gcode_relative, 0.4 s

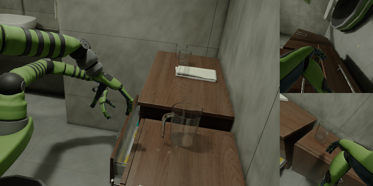R 581 96 664, 0 0 -100, 100 0 0, 118, tips 15 -28 141, 23 110 144, 6 110 144. L 408 731 224, 58 0 -81, 0 100 0, 118, tips 15 28 141, 24 -110 144, 6 -111 143. Camera 805 -679 1169, -13 87 -47, 98 18 7

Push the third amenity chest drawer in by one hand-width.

M2
